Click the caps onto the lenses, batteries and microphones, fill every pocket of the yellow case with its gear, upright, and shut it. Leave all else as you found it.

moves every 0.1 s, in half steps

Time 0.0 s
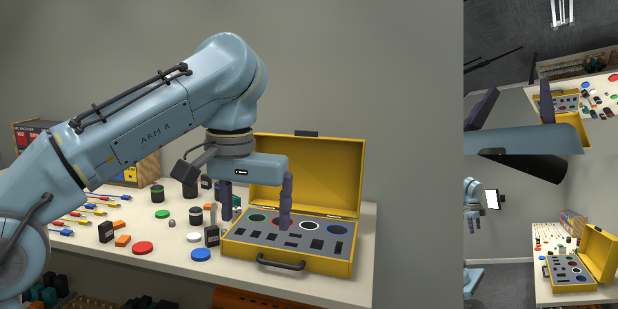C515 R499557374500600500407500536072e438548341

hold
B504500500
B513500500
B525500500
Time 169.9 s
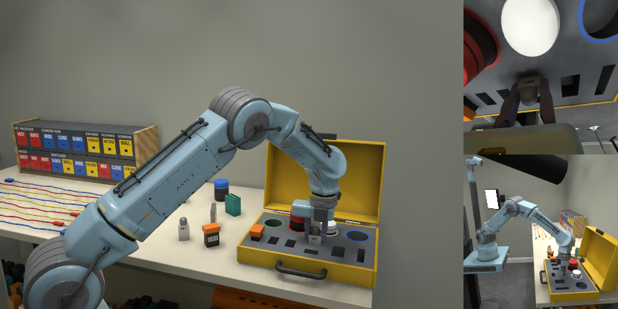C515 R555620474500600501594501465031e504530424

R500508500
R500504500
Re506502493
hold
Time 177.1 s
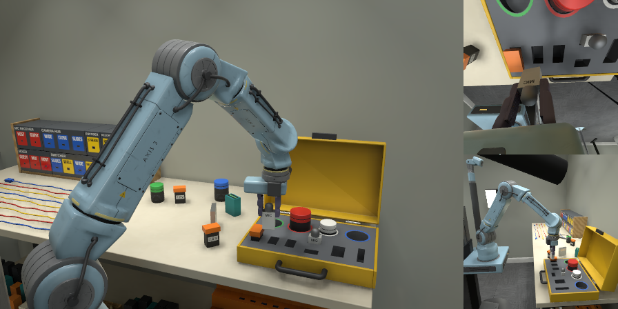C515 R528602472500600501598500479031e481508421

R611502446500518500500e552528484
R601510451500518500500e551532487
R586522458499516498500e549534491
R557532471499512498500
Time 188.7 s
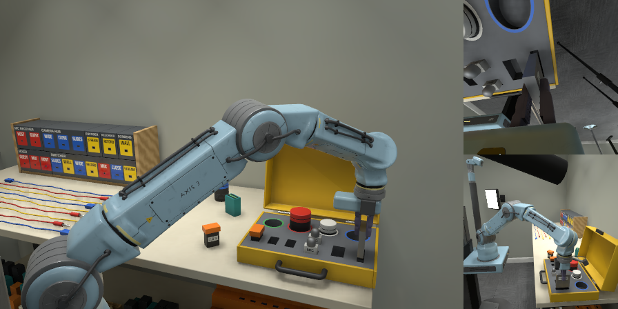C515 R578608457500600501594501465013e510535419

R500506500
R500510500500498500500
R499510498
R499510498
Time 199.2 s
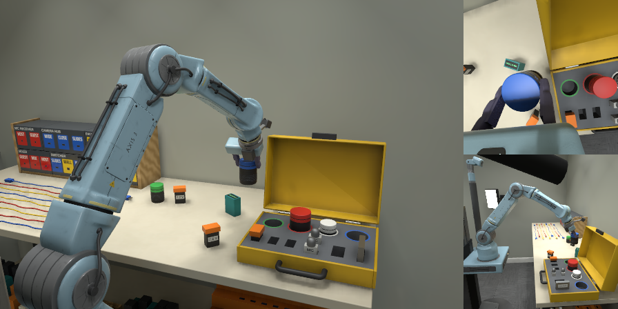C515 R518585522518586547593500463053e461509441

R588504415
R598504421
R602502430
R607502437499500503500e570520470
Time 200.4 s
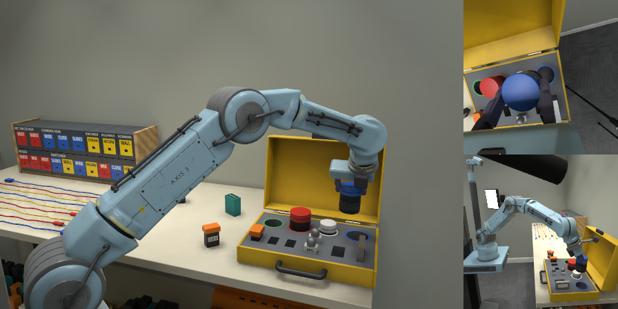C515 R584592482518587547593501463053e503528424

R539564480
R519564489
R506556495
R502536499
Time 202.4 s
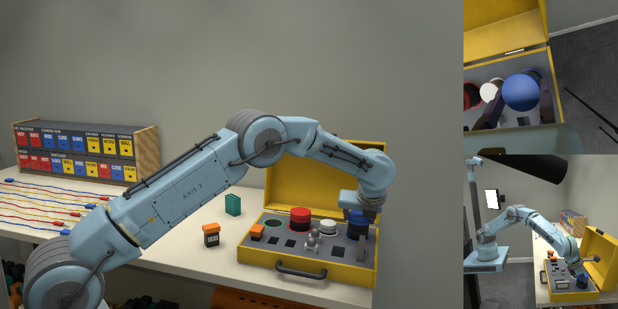C515 R589611482518586547593501463053e511540424

R500510500
R498510501
R498510501
R500510500
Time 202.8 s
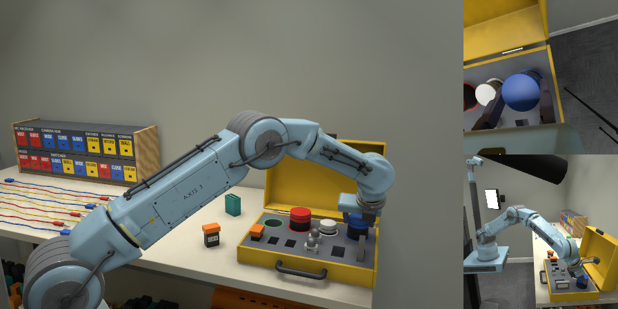C515 R589613482518587547593500463053e511540424

R500512500
R500512500
R498510501
R498510501
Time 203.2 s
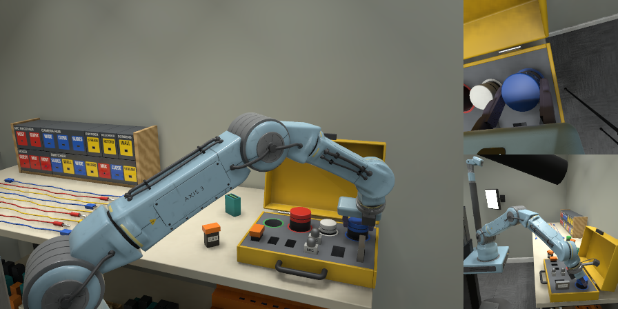C515 R589616482518587547593501463053e512541424

R500508500
R500504500
hold
hold
R500504500500500500510
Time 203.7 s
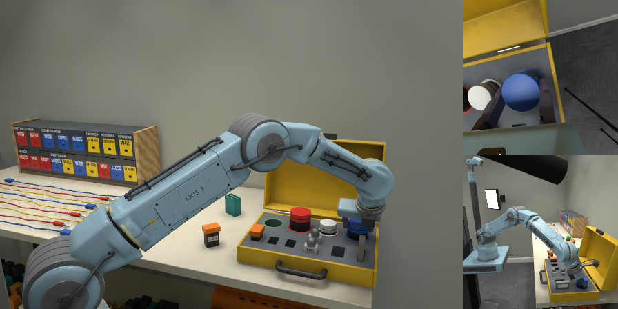C515 R589616482518586547593501463053e512542424

R500504500500500500509
hold
hold
hold
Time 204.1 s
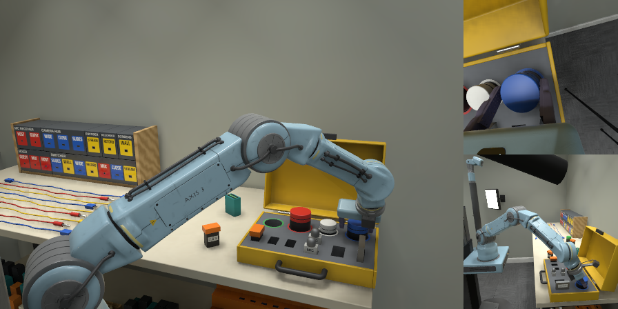C515 R589617482518586547593501463062e512542424

R502498499
R504492498
R504472498
R498452501
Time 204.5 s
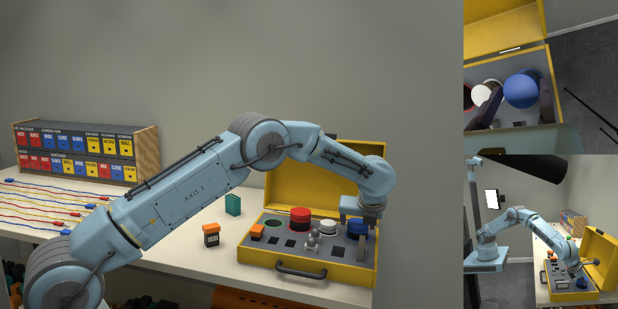C515 R589613481518586547593501463062e512541424

R478440510
R456444519498498501500
R424462531496496502500
R400484540496494500500
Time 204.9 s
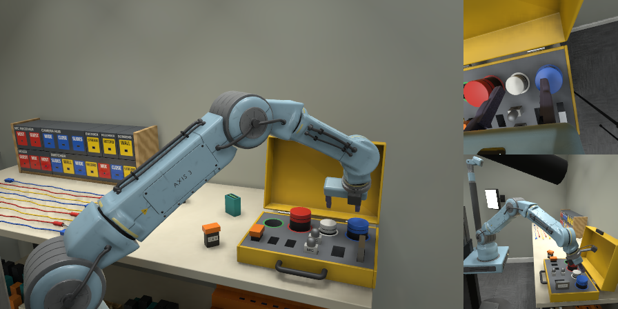C515 R577603486517587546594501465062e504531425

R387498546496494500500
R385502547496496502500e441450516
R383506548496496502500
R383504548496494502500
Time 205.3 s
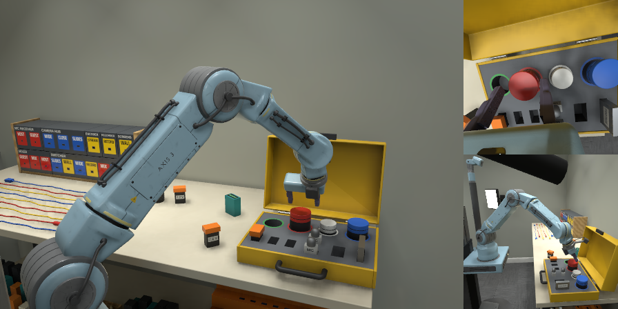C515 R551604497515588544595500469062e491519429

R383504548496494502500
R387504546496496502497
R386504549496496502497
R385504552498494501500
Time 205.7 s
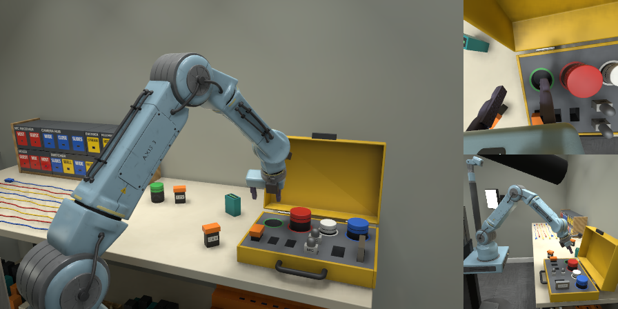C515 R526605507512590543596500472059e476513436

R388506553498494501500
R390504558496494502500e442494532
R393504563496494502500
R396504566496496502500
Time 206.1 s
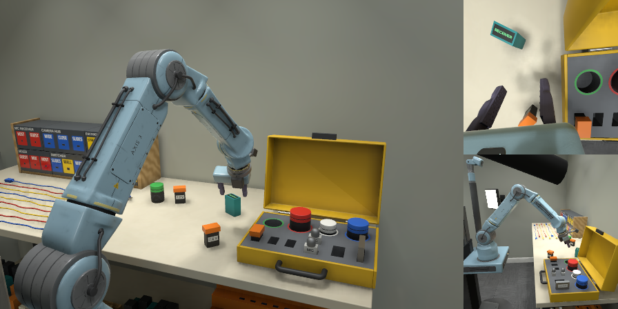C515 R505606518510590541597500476059e463512443

R396504571496496502500
R398504574497494499500
R406504577497494499500
R405504580496496502500
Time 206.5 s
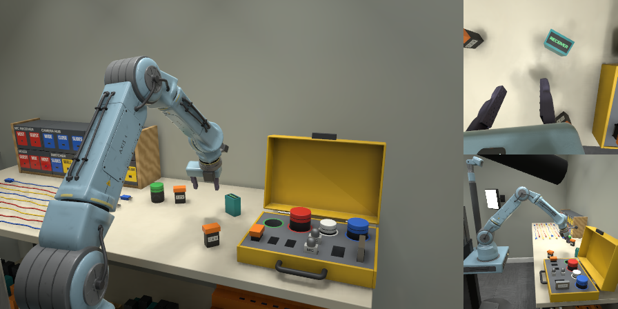C515 R481607536508592539598500480059e448515453

R404504582496496502500
R406504582498496501500e446540545
R406504582497494499500e450544545
R406504582497494499500
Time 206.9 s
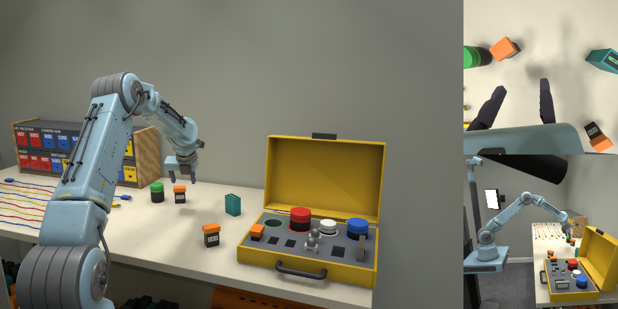C515 R460607554506593537599500483059e436524463

R404504582498494501500
R407506581498496501500
R410506577498496501500
R419510569498494501500
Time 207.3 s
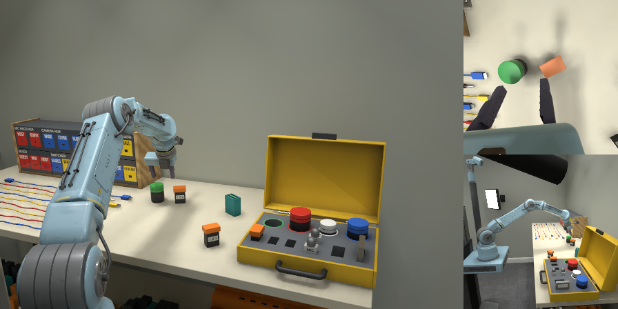C515 R440609570504594535599500486059e426539474

R446518545498494501500
R473524523
R491516509
hold
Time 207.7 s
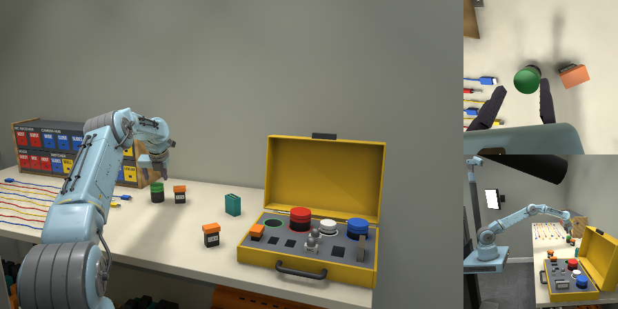C515 R434613575504594534599500488059e423549478

R500500500
hold
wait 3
R500514500
R499530503499500498500
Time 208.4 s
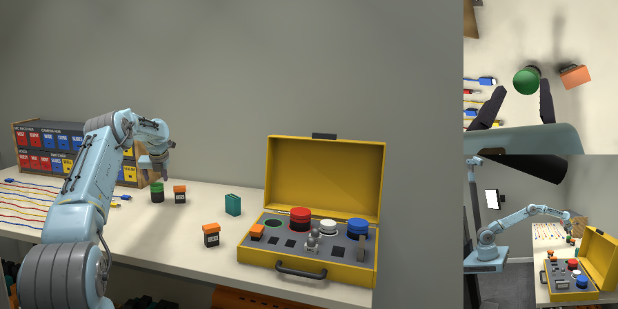C515 R434614575504594535599501488059e423549478

R499538503
R498534501
R496528500
R494524501
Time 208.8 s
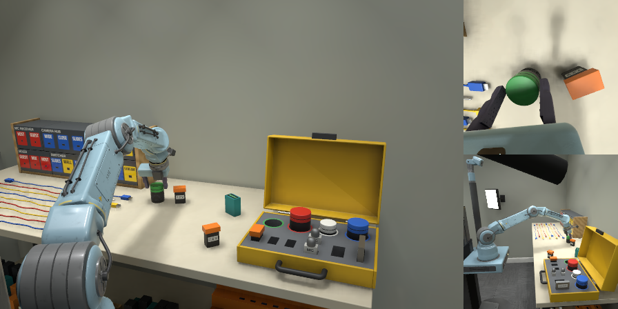C515 R434622576504594534599500488059e423553480

R496514500
hold
hold
R500500500500500500460
R500500500500500500460
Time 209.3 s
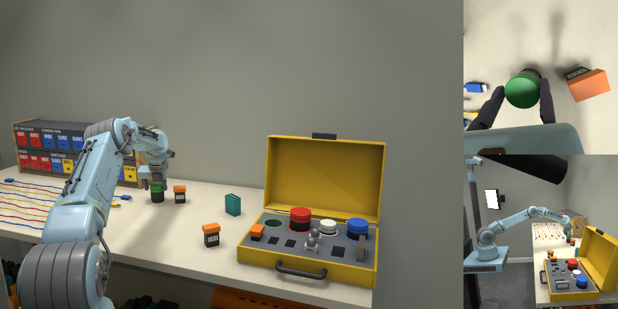C515 R433623576504594534599500488057e422553480

R500500500500500500460
R500500500500500500460
R500500500500500500490
R500500500500500500490
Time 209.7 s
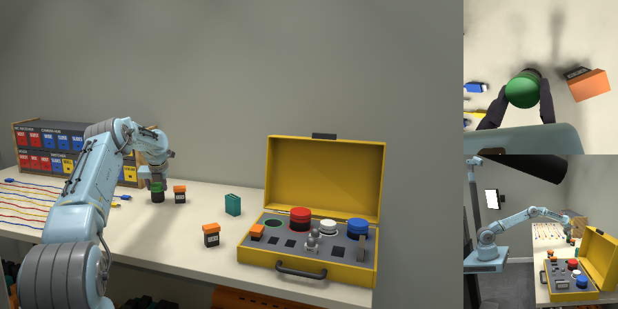C515 R433623576504594534599500488048e422553480

R500500500500500500490
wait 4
R501478497
R505456491
R518444467501506502500
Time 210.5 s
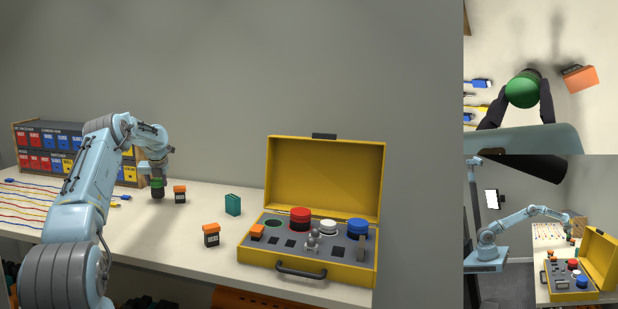C515 R434617574504594534599500488048e422550479

R531450439501512502500
R541460417500516500500e478410448
R548474405498518501500e462424447
R558482402498520501500e474432448
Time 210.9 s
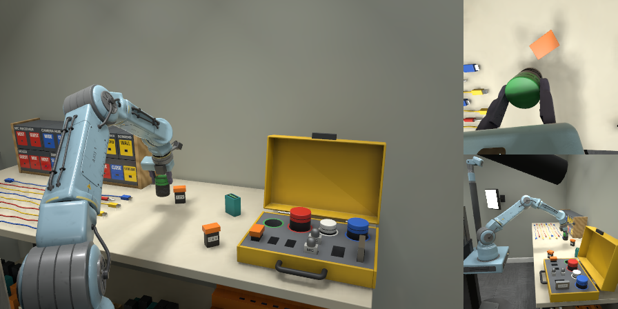C515 R443610556508594534597501476048e418532469

R571480401500522500500e488436450
R581482405500522500500e506444455
R589486412500518500500
R596488422498516501500
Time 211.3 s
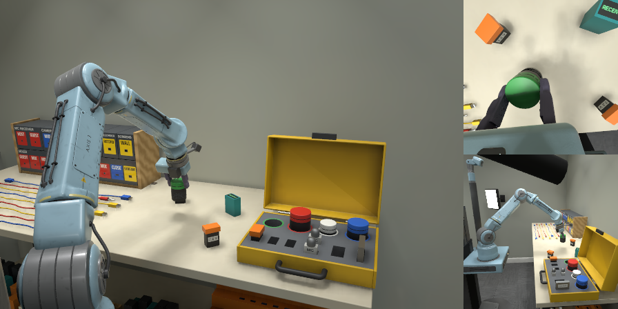C515 R461606536512594532593501463048e419519459

R602488430498512501500
R607490437500510500500
R612490441500510500500
R611490444500510500500
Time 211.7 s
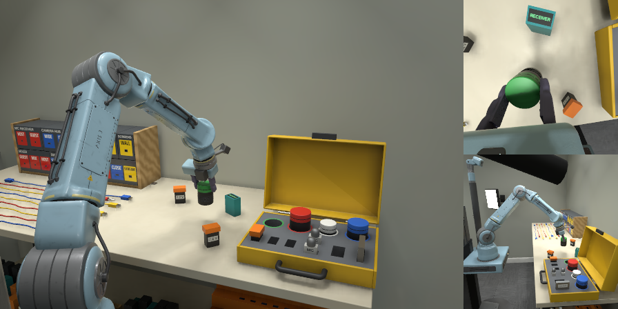C515 R485604523515594531589501455048e431514454

R611490446500510500500
R612490447500510500500
R612490447500510500500
R612492447500510500500
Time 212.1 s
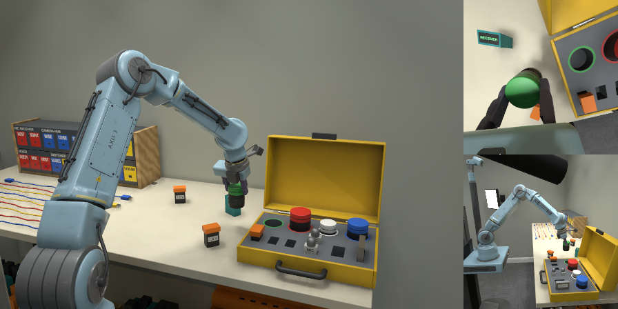C515 R509602511517594530586501449048e445513451

R612492447500512500500
R601502453500510500500e564510490
R588512457499510498500e561516494
R561526469499508498500e545518501
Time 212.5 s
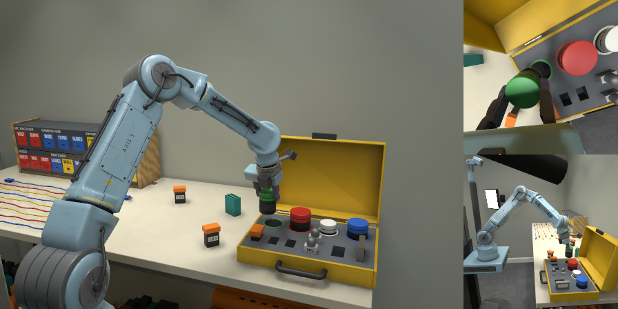C515 R530604501520594528581500442048e459515450

R531534486500506500500e528518509
R511524495
hold
hold
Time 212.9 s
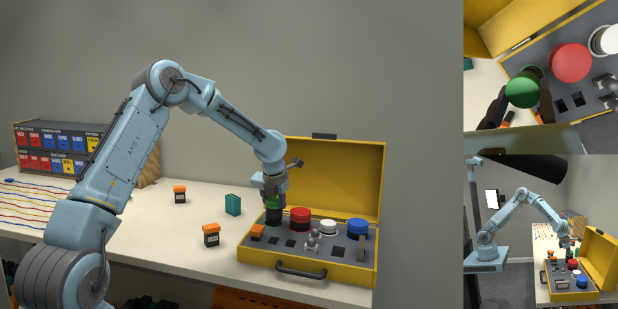C515 R533608500520594528580500441048e463518451

hold
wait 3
R500502500
R500506500
R499508503
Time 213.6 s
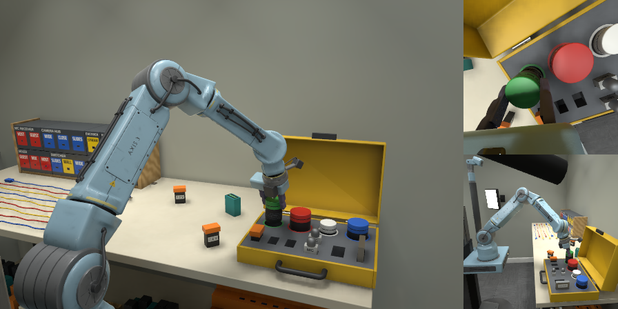C515 R532609500520594528580500441048e463518451

R499508503
R500510500
R500510500
R500510500
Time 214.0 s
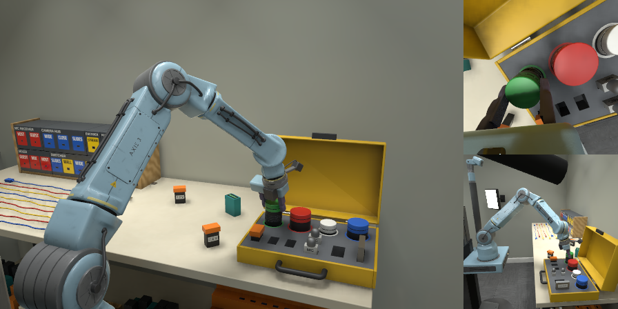C515 R532611501520594528581500441048e463519452

R500510500
R501510497501500502500
R500512500
R501512502
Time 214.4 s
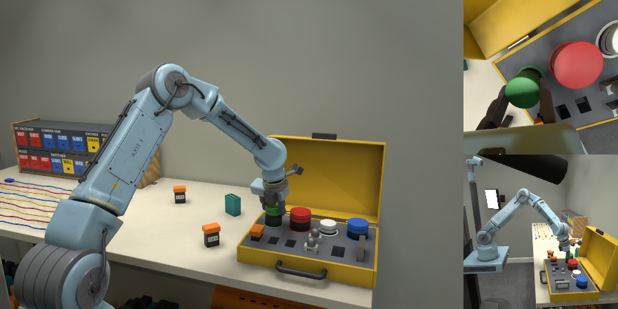C515 R532614501519594528580501441048e464520452

R498508501
R498508501
R500510500
R501510502
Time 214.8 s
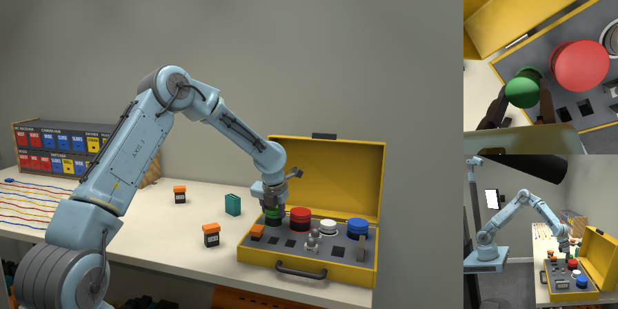C515 R532616501520594528581501441048e465521453

R501510502
R498508501
R498510501
R500510500
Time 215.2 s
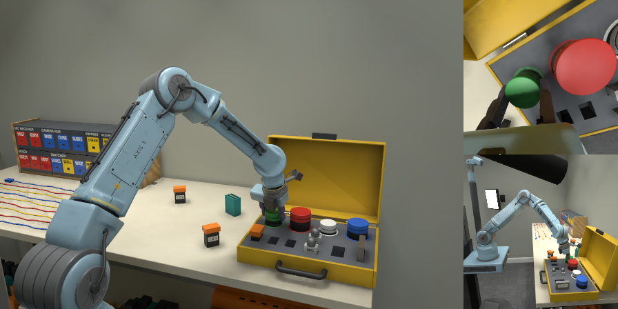C515 R532618501520594528581501441048e466522453

R501510502
R500508500
hold
hold
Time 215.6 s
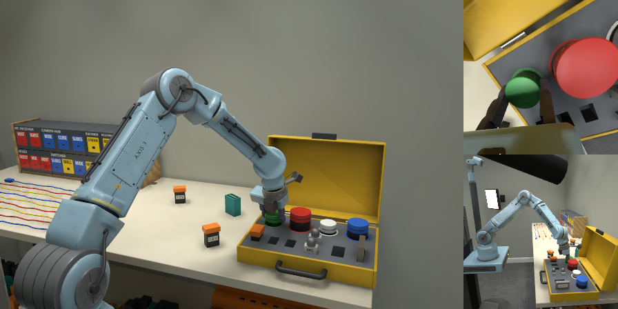C515 R532619501520594528581501441048e466522453

R500504500500500500510
R500504500500500500508
hold
hold
R500498500
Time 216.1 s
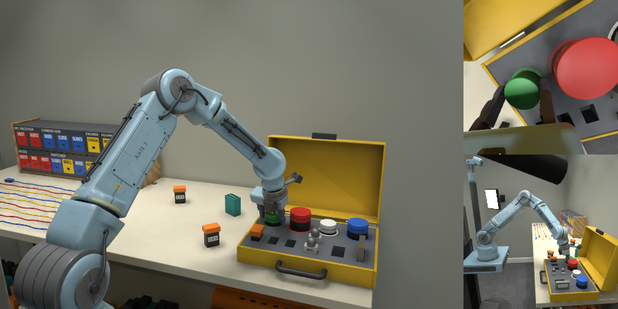C515 R532620501520594528581501441056e466523454

R502498499
R504488498
R504468498
R489454505500498500500
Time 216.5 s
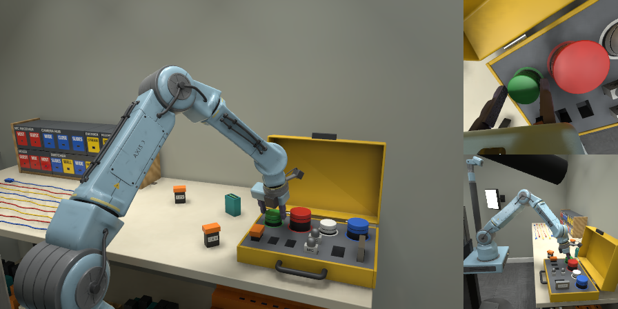C515 R533616500520594528581501441056e466521453

R465454519500492500500
R435466535500484500500
R405486551500476500500
R394502556500472500500
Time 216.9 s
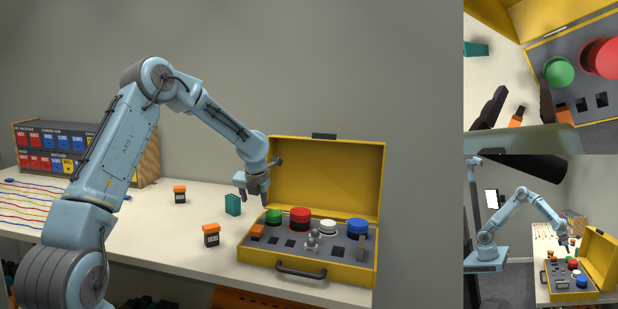C515 R517609508516594531588501452056e457516452

R391508560500470500500
R391506564500472500500
R396506571500472500500
R402508579500472500500
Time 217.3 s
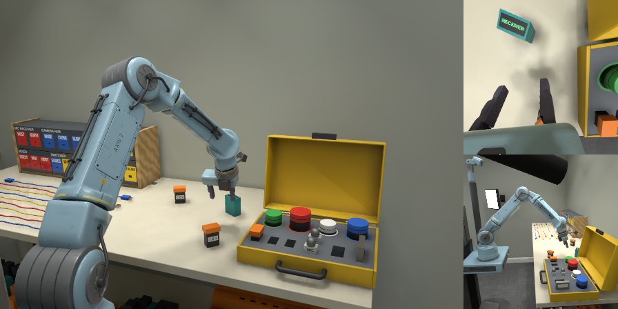C515 R494611523509594533596500473056e446516455

R409508584500474500500e470524530
R414506589500474500500
R419504595500474500500
R423506600500476500500
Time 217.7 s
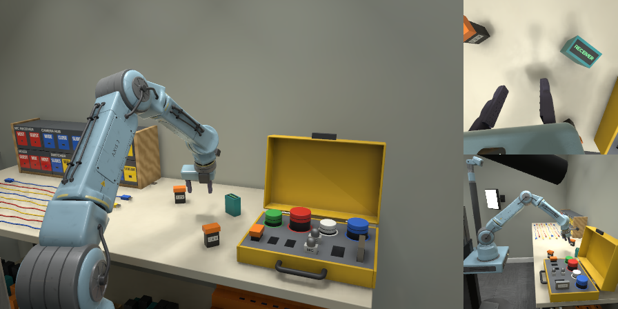C515 R477612540503594534599500490056e440523462

R427508605500476500500
R431506603501476502500
R433506598501476502500
R441506587500480500500
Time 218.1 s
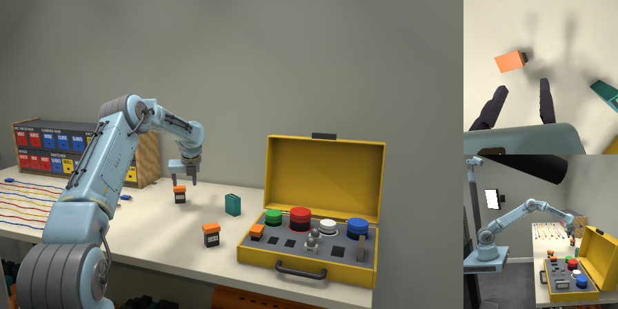C515 R460613564496594534600501509056e436538473

R453504570502484499500
R469502548502488499500
R486500522
hold
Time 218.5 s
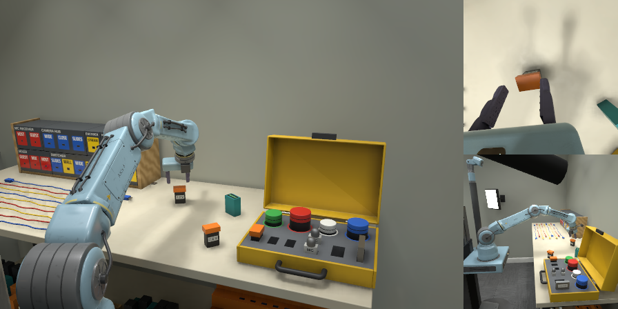C515 R455614573494594534599500516056e436550479

hold
hold
hold
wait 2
R501512502
